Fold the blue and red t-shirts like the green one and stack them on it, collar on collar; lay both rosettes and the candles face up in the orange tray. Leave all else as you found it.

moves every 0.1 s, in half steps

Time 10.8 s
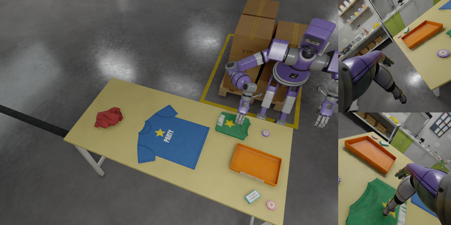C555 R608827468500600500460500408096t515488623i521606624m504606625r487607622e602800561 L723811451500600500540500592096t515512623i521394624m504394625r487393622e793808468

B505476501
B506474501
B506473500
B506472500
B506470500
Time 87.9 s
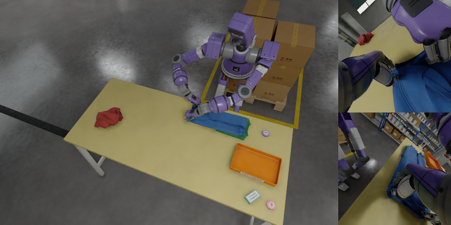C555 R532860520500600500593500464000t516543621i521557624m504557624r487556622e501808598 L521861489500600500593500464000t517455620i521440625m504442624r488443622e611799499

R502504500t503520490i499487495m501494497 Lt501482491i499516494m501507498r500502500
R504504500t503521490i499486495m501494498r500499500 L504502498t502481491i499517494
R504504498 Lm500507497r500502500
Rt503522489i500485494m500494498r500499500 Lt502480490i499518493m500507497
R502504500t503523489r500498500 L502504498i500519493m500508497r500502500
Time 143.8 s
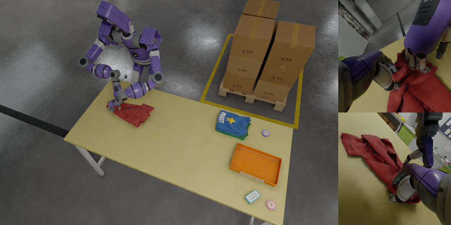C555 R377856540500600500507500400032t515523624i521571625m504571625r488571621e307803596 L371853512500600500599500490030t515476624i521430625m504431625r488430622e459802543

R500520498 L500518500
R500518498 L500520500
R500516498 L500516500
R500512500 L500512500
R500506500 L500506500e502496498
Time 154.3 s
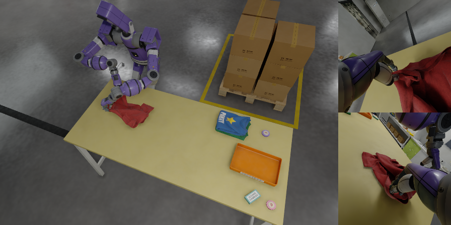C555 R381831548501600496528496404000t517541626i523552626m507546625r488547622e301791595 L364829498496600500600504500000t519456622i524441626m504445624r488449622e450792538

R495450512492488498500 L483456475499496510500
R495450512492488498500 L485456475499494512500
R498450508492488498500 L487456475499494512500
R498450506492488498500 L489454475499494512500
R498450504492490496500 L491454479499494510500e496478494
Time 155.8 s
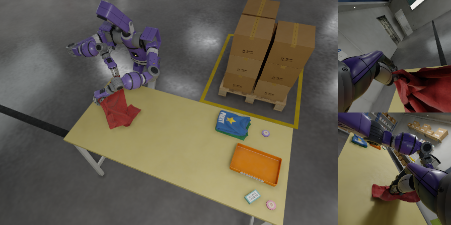C555 R382792550513597479553475419000t518541626i523552626m507546625r488547622e292771601 L362792483468595492592532521000t518455622i524441626m504445624r488449622e451780535

R504472498498494498500 L508470492500494506500
R502486498e500488500 L504484496
Re498492502
hold
hold
hold
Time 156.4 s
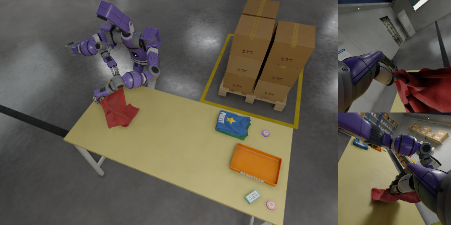C555 R382789550514597479554475420000t518541626i523552626m507546625r488547622e292769601 L362789483467594492591534523000t518455622i524441626m504445624r488449622e452779535

hold
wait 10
R502500500 L502500498 B500500499
R504500498498498500500 L506500498500498500500 B500501497
R506500498 L512500497500496500500 B500501494
R508500498500496500500 L518500495 B500501492
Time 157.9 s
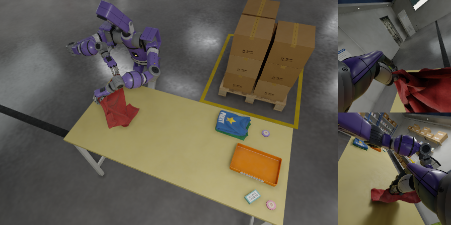C555 R383789550514597478554474420000t518541626i523552626m507546625r488547622e293769602 L362789483467594492591534523000t518455622i524441626m504445624r488449622e452779534

R510500497 L522500493500496500500 B500501490
R512500497500496500500 L524500493500494500500e526496502 B500501488
R516500495500494500500 L528500494500494500500 B499502486
R518500495500492500500 L533498492500494500500 B499502484
R520498495500492500500 L537500490500494500500 B499502483
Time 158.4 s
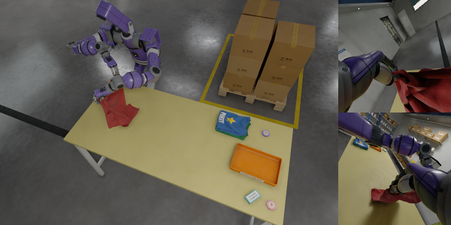C555 R383789550514597479554474420000t518541626i523552626m507546625r488547622e294769604 L363789483467594492591534523000t518455622i524441626m504445624r488449622e454779533

R520500495500492500500 L541500488500492500500 B500503481
R520500493500492500500 L541502488500492500500 B500503479
R524500493500492500500 L543500488500492500500 B500503478
R526500496500490500500 L547500489500490500500 B500503477
R524500495500490500500 L549498489500490500500 B499503477
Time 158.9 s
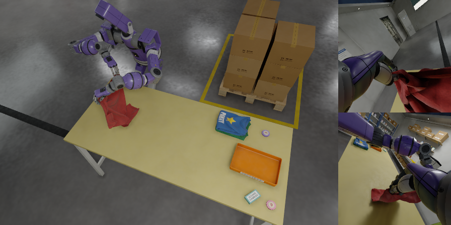C555 R383789550514597479555474420000t518541626i523552626m507546625r488547622e295770607 L363789483467594492591534523000t518455622i524441626m504445624r488449622e456780530

R527500492500490500500 L551500487500490500500 B499503476
R527500492500490500500 L551500487500490500500 B499503475
R526500494500490498500 L549500487500490500500 B500503475
R526500494500490498500 L551500487500490500500 B500503475
R526500494500490500500 L549500487500490500500e545494511 B500503476
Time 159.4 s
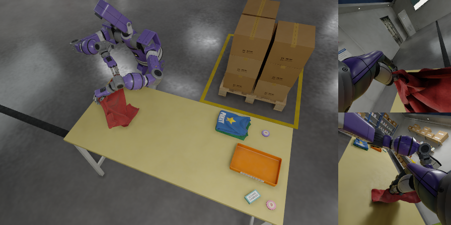C555 R383789550515597479554474420000t518541626i523552626m507546625r488547622e297770612 L363789482467594492591534523000t518455622i524441626m504445624r488449622e458781527

R526500494500490500500 L549500487500490500500 B499503477
R524500493500492500500 L547498489500492500500 B499503477
R524500495500492500500 L545500491500492500500 B499503478
R522500495500492500500 L543500488500492500500 B500503479
R520500493500492500500e509494486 L541500488500492500500 B500503480
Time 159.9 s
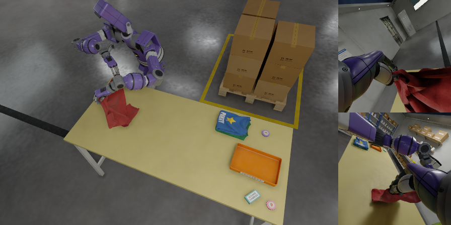C555 R383789550514597479554475420000t518541626i523552626m507546625r488547622e300770615 L363789482466594491591535523000t518455622i524441626m504445624r488449622e460780525

R520500493500492500500 L539500490500492500500 B500502481
R518498495498492500500 L533500492500494500500 B500502483
R516500497498494500500 L528498494500494500500 B500502485
R512500497500496500500 L524500493500494498500 B499502487
R512500497500496500500 L524500493 B499501489
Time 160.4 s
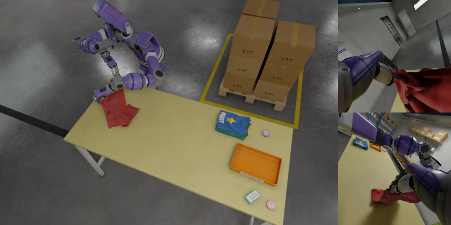C555 R383789550514597479554474420000t518541626i523552626m507546625r488547622e301769618 L363789482467594491591534523000t518455622i524441626m504445624r488449622e461779524

R510498499500496500500 L518500495500498500500 B500501491
R506500498 L514500497 B500501493
R502500498500498500500 L508502496500498500500 B500501495
hold
R502500500 L502498500500498500500
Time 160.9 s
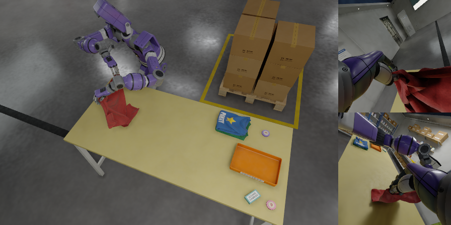C555 R383789550514597478554474420000t518541626i523552626m507546625r488547622e302769619 L363789482467594492591534523000t518455622i524441626m504445624r488449622e461779523

R500500500
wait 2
R500500500
hold
R498506500 L500506500
R496516502502502500500 L498516502500502498500
R492532506504506502500 L496532502500504494500
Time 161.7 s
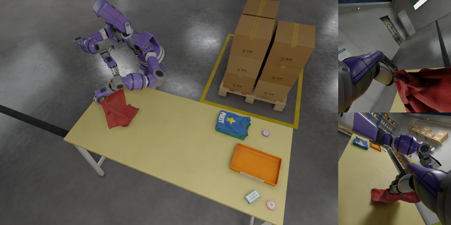C555 R382790550514597479554475420000t518541626i523552626m507546625r488547622e302770620 L363790483467594492591534523000t518455622i524441626m504445624r488449622e462779523

R488544507504508502500 L492544504502506492500
R484552507504510502500 L492552504502506492500
R483554509506510502500 L490556505502506492500
R483554509506508504500 L490556505500508492500
R481554509506508504500 L490554505500508492500
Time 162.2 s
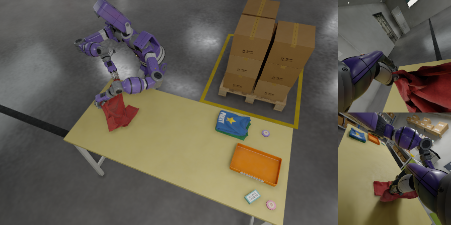C555 R378803552510598482548479415000t518541626i523552626m507546625r488547622e300777623 L361804484474596495595527518000t518455622i524441626m504445624r488449622e459783523

R479554511506508502500 L490552505502506492500
R479552511506510502500 L490552505502504492500
R479552511504510502500e493522520 L488552505500506492500
R479550511504508502500 L488550505500506492500
R477552511506508502500 L488552507500506492500
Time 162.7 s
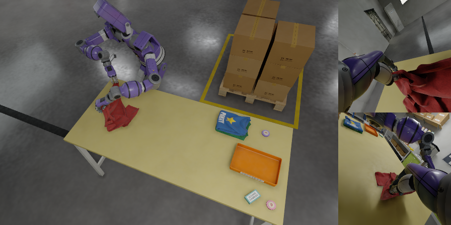C555 R373817555507599486541484410000t518541626i523552626m507546625r488547622e299784628 L358818485481598498597519513000t518455622i524441626m504445624r488449622e454788523

R477552511506508502500 L488550505500504492500
R475552511506508502500 L486550505500504492500e482512501
R475550513506506502500 L486550507500504492500e480510499
R473548512504506502500 L484548507500504494500e480512501
R473550514504508502500 L484548507500504494500
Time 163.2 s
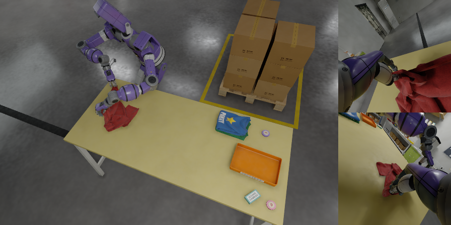C555 R366831558504599490536490407000t518541626i523552626m507546625r488547622e298790634 L355831487487599499599513509000t519455622i524441626m504445624r488449622e449791523

R473548514506508502500 L484548507500506494500
R473548514506508502500 L485550509500506492500
R471548514506506502500 L484546507500504494500
R469546514504506502500 L482544507500502494500
R469546514504506502500e496510526 L481544509498504494500
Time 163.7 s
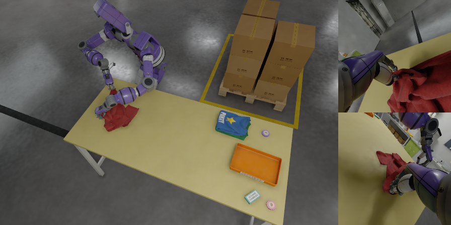C555 R359843562502600495530494405000t518541626i523552626m507547625r488547622e297795641 L351843489493600500600507505000t519455622i524441626m504445624r488449622e442796524

R469546516506506502500 L481546509498504494500
R469546516506506502500 L481546509500504494500
R469546516504506500500 L479544509500502494500
R471538514504506500500 L482536507498502494500
R475530513504504502500 L486528505
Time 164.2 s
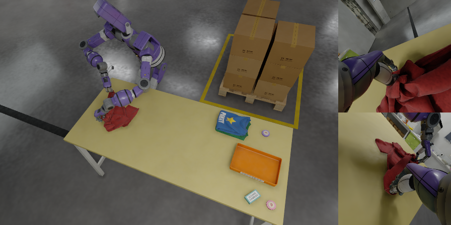C555 R350855566501600499525499403000t518541626i523552626m507547625r488547622e296798648 L346855492499600500600501502000t519455622i524441626m504445624r488449622e434800526

R486518507 L492518504500502498500t500479489i496519492m500506497
R494510504502502500500 L494510502t498490496i496513496m500503499r500497500
Lt497505502i497503499m500497501r500493500
L496498498t497510502i499500499m500495501r500492500
Lt498513502i500497499m501493501r500492500
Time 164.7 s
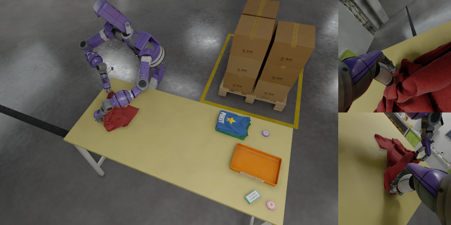C555 R348857567500600500524500403000t518541626i523552626m507547625r488547622e296799649 L344857492500600500600500501003t516460623i521443625m504443625r488443622e432801526

L496498500t498511501i500495500
Lt500506501i500496501m500496500r500496500
L496500500t500503500i500497501m500497500r500497500
L496500500t500503500i500495500m500496500r500495500
Lt500503500
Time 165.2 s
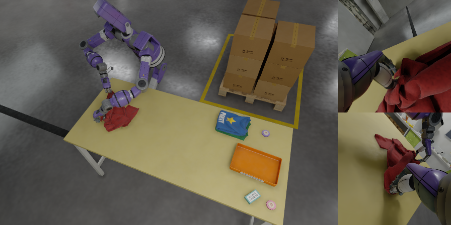C555 R349857567500600500524500403000t518541626i523552626m507547625r488547622e296799649 L343857492500600500600500501020t515471624i521436626m504435626r488435622e431801526

L496498500t500503500i500496500m500497500r500496500
Lt500504500i500497500m500496500r500497500
L496500500t500504500i500496500m500496500r500496500
Lt500504500i500496500m500496500r500496500
L496500500t500504500i500496500m500497500r500496500
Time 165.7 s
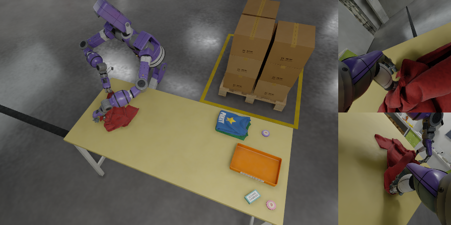C555 R349857567500600500524500403000t518541626i523552626m507547625r488547622e296799649 L342857492500600500600500501032t515476624i521429625m504430626r488429622e430801526

Lt500505500i500496500m500496500r500496500
L496492500
L494480500
L492464498
L492448496
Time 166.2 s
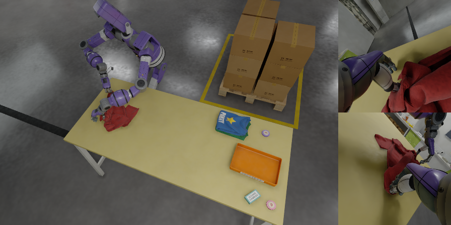C555 R349857567500600500524500403000t518541626i523552626m507547625r488547622e296799649 L341853492500600500600500501040t515481624i521425625m504426626r488425622e429799526

L496438494500498498500e503468488
L504436492500494496500e507464486
L515440489500490494500e511466487
L523442485501484490500
L525452485501484490500
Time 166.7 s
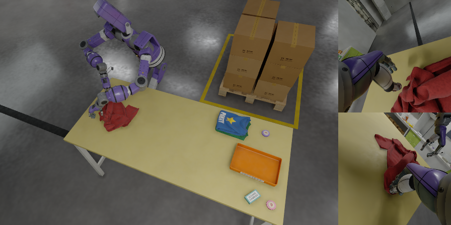C555 R349857567500600500524500403000t518541626i523552626m507547625r488547622e296799649 L343837489504600500600496508040t515481624i521425625m504426626r488425622e431791522

L521462487502486492500
L517480491502492494500
L506490496500496496500
hold
L498500500500500500500
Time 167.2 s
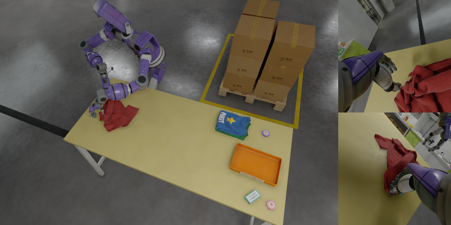C555 R349857567500600500524500403000t518541626i523552626m507547625r488547622e296799649 L347831487509600501598491515040t515481624i521425625m504426626r488425622e432787521

hold
L500500500
R500490496 L510496501500500502500m500499500
R503472490498502500500 L528492500500498504500
R505450482 L550484499500496506500t500502500i500498500m500498500r500498500
